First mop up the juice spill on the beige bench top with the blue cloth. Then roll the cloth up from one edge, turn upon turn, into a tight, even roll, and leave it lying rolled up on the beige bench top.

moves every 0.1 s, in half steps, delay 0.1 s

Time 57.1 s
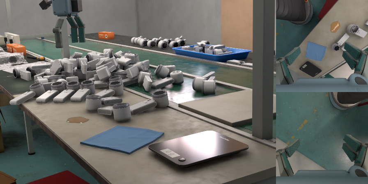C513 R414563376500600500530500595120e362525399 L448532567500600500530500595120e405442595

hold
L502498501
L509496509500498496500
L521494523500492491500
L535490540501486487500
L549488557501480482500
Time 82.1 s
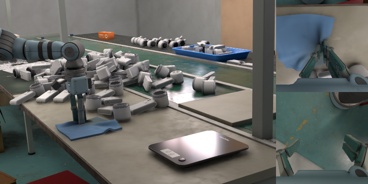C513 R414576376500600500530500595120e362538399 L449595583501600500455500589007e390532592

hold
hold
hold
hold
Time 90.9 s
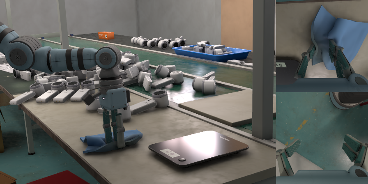C513 R414576376500600500530500595120e362538399 L481595525503600495455506589044e421533538

L497502505
hold
hold
L499490502498500499505
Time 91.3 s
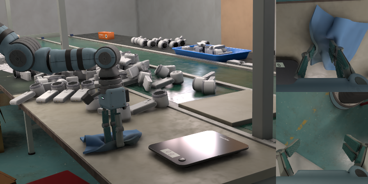C513 R415576376500600500530500595120e362538399 L481595525503600495455505589044e420533538

L499476502497500498500
L498466512495504497500
L492468530492512498490
L485486560490522497500
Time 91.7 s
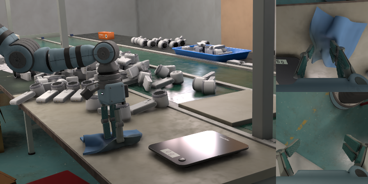C513 R415576376500600500530500595120e362538399 L481590527504600493457509590049e419535542

L479508580492528498500
L482524570494526499500
L487530543497518501500
L494526519500510500500
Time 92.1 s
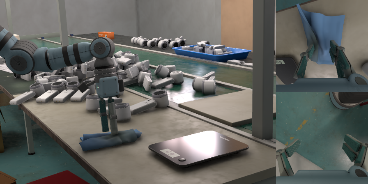C513 R414576376500600500530500595120e362538399 L477592541504599486474515596045e415537554

L495518509
L491508511503496499500
L485504524502490501500
L473504536500484500500
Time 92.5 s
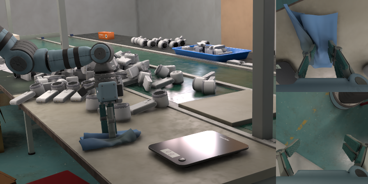C513 R414576376500600500531500595120e362538399 L476594542504599487474514596038e413538556

L464504544500480500500
L459504546500478500500
L458504543499478502500
L464504535499484502500
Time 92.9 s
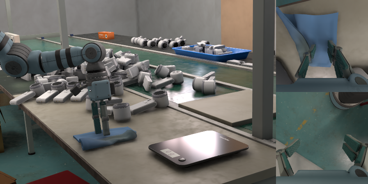C513 R414576376500600500530500595120e362538399 L468594552507599487460514591038e405541567

L472502530499488502500
L484488516
L497474501501496503500
L515464469507498504500
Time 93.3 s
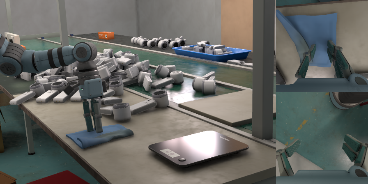C513 R414576376500600500530500595120e362538399 L464593555507599488455514588038e401540572

L531466440510500506500
L541478418512500507500
L548490410512500507500
L546500413512500507500
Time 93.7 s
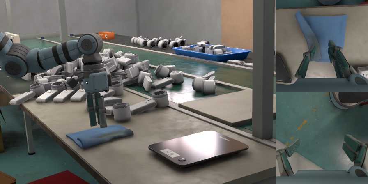C513 R414576376500600500530500595120e362538399 L472587541502600495454505589039e413539553

L538504427510500503500
L523504455506500501500
hold
hold
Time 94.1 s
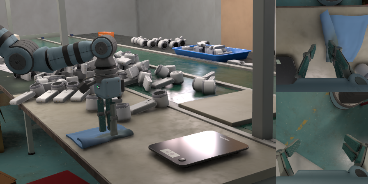C513 R415576376500600500530500595120e362538399 L478588531499600500454499589039e419535541

hold
hold
L486502524500500500521
L475506545500500500528
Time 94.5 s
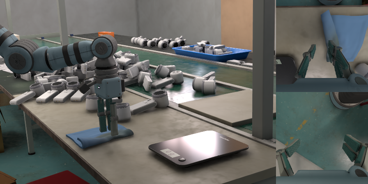C513 R414576376500600500530500595120e362538399 L478588531500600500454500589039e418536542

L476514548
L482522536
L491530520
L497532505500500500485
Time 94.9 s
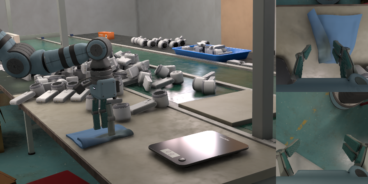C513 R414576376500600500530500595120e362538399 L473591540500600500454500589067e414539549

L501520494
L504506489500500500470
L504498489
L506498490500500500490
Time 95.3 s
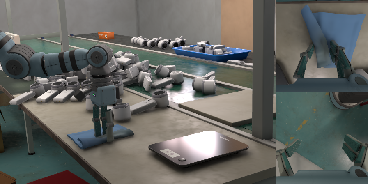C513 R414576376500600500530500595120e362538399 L473595539500600500454500589037e414539547

L506500490501500498490
L506500490501500498490
L504500489500500500490
L505502491500500500490
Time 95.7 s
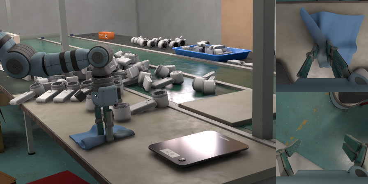C513 R415576376500600500530500595120e362538399 L475595537500600501454500589018e415538545

hold
L501500498498500499496
hold
L499500502500500500500
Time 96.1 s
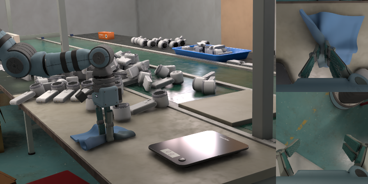C513 R414576376500600500530500595120e362538399 L475595536500600500454500589012e415538545

L499500502500500500506
L497502505495500497500
L497502510491500495511
L494500515490500494500
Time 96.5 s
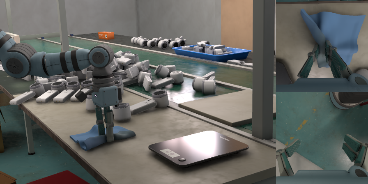C513 R414576376500600500530500595120e362538399 L475595536502600497455504589026e414539547

L490500517489500496514
L489500519490500497500
L489500519490500497508
L490500517493500496500
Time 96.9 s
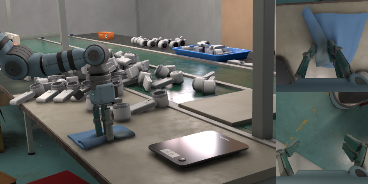C513 R414576376500600500530500595120e362538399 L473594540506599490455511588044e410541554

L492498514497500498510
L497486505503500502500
L501474498509500505512
L505460491516500509500
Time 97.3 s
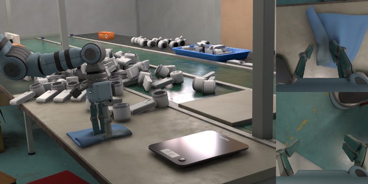C513 R415576376500600500530500595120e362538399 L472592541506599491455511588056e410541555

L506456490519508511500
L502470492514544508500
L502488497505584503500
L500498500500604500500
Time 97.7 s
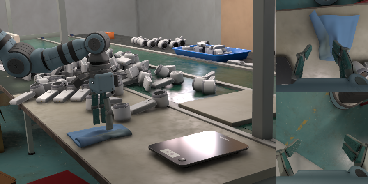C513 R415576376500600500530500595120e362538399 L473585540500600500482500598064e414538550

L499500502500610500500
L499500502500612500500
L500500500500610500500
L501498498500612500500
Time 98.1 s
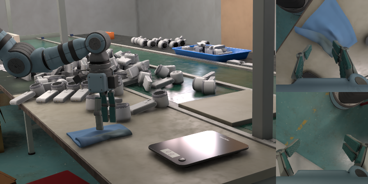C513 R414576376500600500530500595120e362538399 L473585540500600500557500582064e414538550

L500500500500608500500
L500500500500610500500
L500500500500610500500
L500500500500610500500
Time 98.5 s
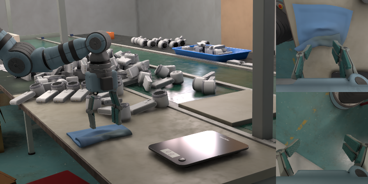C513 R414576376500600500530500595120e362538399 L473585540500600500596500528064e415538550

L500500500500610500500
L500500500500610500500
L500498500500612500500
L498498499500610500500
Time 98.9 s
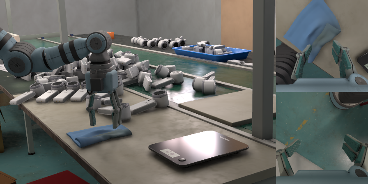C513 R415576376500600500530500595120e362538399 L473586540499600500587501451064e415538550

L500500500498600499500
L499500502498566499500
L499500502500528500500
hold
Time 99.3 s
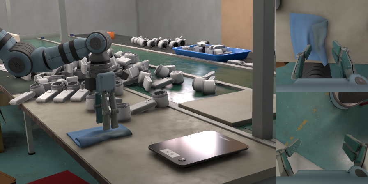C513 R415576376500600500530500595120e362538399 L473585540499600500545500411064e415538550

hold
L496518500508498502490
L490536501513498505488
L488542500514500508500
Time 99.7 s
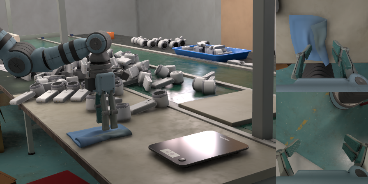C513 R414576376500600500530500595120e362538399 L472588540498600503545503411059e415539547

L491536500510500506500
L497528498
L498520499
hold
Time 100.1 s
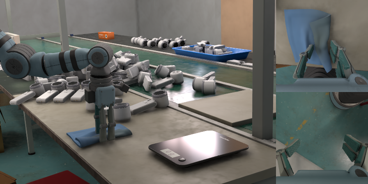C513 R415576376500600500530500595120e362538399 L471595540494599509545510411052e415539544

L499504502
hold
hold
L499500502500500500500
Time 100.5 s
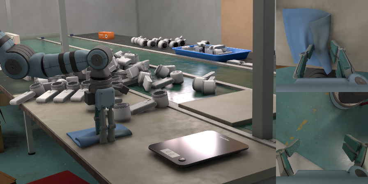C513 R414576376500600500530500595120e362538399 L471595540495600508545510411052e414539545

L499496502498500499486
L500496500495500497500
L502494497493500496472
L503496495491500495500
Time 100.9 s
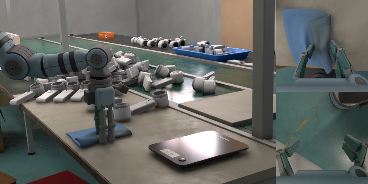C513 R415576376500600500530500595120e362538399 L471595540497600506545506411028e413540546

L504498493490500497490
L502500492492500498490
L501500494495500497494
L501500498
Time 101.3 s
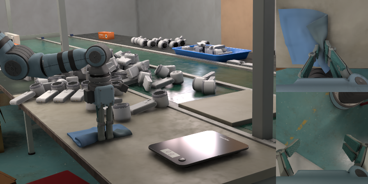C513 R415576376500600500530500595120e362538399 L472594538500600500545501411012e413540548

L501500498498500499497
hold
L500500500
hold
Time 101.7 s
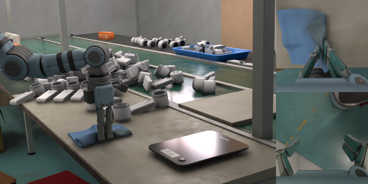C513 R414576376500600500530500595120e362538399 L472594538500600500545500411009e413540548

hold
L499498502486500492500
L497496505471500486500
L497496510464500482500
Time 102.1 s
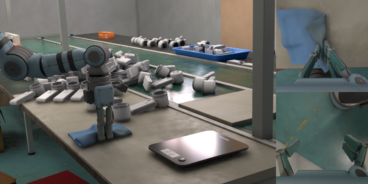C513 R415576376500600500530500595120e362538399 L472594538503600494545493411009e410542553

L497496510462500481500
L496496511461500480500
L496496511460500482500
L495496513460500482500
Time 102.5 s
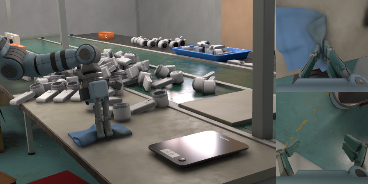C513 R415576376500600500530500595120e362538399 L471593540516594469542465416009e401542569

L497498514462500481500
L494498515462500481500
L495498518466500483507
L494498519490500494500
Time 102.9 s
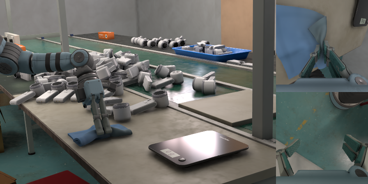C513 R414576376500600500530500595120e362538399 L470593543527580446536440429009e394540580

L491498520517500507511
L490496517532500516500
L489498519536500518506
L490500517536500518500
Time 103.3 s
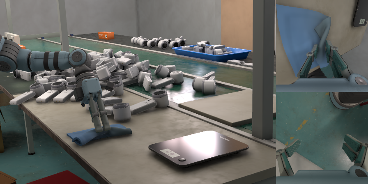C513 R414576376500600500530500595120e362538399 L468592547523586455539449423026e396539579

L491502520536500518513
L491502520535500519500
L489502524535500519517
L486500524531498515500
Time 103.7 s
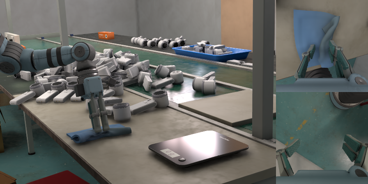C513 R414576376500600500530500595120e362538399 L466593552509598480544478413050e401540572

L485498526524500511510
L488488521516500509500
L494478510512500507500
L503466495512500507500
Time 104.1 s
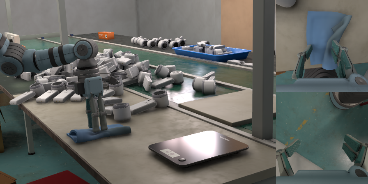C513 R414576376500600500530500595120e362538399 L464591556504600492545491411060e403540570

L508458486514500508500
L507472488510500506500
L502488492505500503503
hold
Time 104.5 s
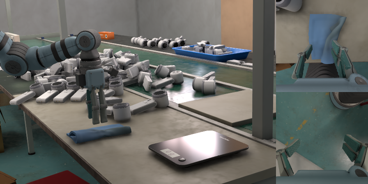C513 R415576376500600500530500595120e362538399 L465585554500600500545500411060e407540565

hold
hold
hold
hold
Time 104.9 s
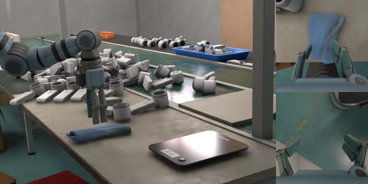C513 R414576376500600500530500595120e362538399 L465585554500600500545500411063e407540565

L480504470500500500517
L461510446500500500519
L452522442
L461532455
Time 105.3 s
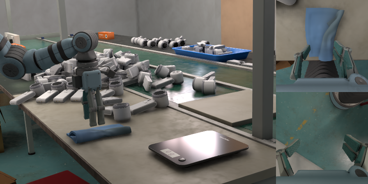C513 R415576376500600500530500595120e362538399 L460586547500600500545500411082e403545561

L475542475
L489544487499500502480
L499528490
L504506489500500500462
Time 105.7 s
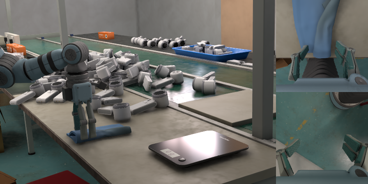C513 R415576376500600500530500595120e362538399 L456595542499600500546500411073e399548557

L508494486
L506494485498500499471
L506498485
L507500488500500500490
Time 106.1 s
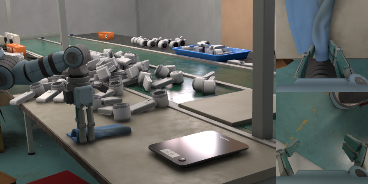C513 R414576376500600500530500595120e362538399 L457594539500600500546500411029e400548554

L507500488500500500490
L506500490498500499490
L502500497486500492491
L499500502472500484500
